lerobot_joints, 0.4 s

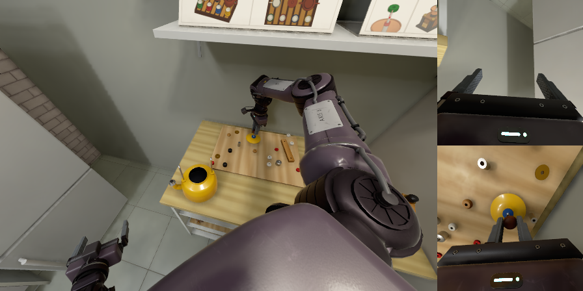R joints 97 54 -133 45 -65 29 -161, 512 -585 74, 0 1 -100, 92 -39 -1, 25. L joints -42 10 -3 132 0 -28 0, 427 202 85, 88 -9 -47, 16 98 9, 110. Torso joints 800. Base. Head -35 48. Camera 118 -48 649, 55 -38 -74, -57 -82 0
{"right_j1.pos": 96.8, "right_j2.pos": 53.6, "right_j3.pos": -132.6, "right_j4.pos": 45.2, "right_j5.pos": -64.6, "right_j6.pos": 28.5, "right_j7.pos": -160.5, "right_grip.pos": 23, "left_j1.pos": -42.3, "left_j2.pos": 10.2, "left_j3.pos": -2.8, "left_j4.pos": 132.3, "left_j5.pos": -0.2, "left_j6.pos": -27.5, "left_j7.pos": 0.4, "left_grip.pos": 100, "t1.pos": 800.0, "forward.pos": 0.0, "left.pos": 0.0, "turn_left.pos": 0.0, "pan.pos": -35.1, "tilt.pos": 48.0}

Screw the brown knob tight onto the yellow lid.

{"right_j1.pos": 96.9, "right_j2.pos": 54.4, "right_j3.pos": -134.6, "right_j4.pos": 43.8, "right_j5.pos": -63.6, "right_j6.pos": 30.1, "right_j7.pos": -166.0, "right_grip.pos": 0, "left_j1.pos": -42.2, "left_j2.pos": 10.2, "left_j3.pos": -2.7, "left_j4.pos": 132.3, "left_j5.pos": -0.3, "left_j6.pos": -27.6, "left_j7.pos": 0.4, "left_grip.pos": 100, "t1.pos": 800.0, "forward.pos": 0.1, "left.pos": 0.1, "turn_left.pos": 0.0, "pan.pos": -35.0, "tilt.pos": 47.9}
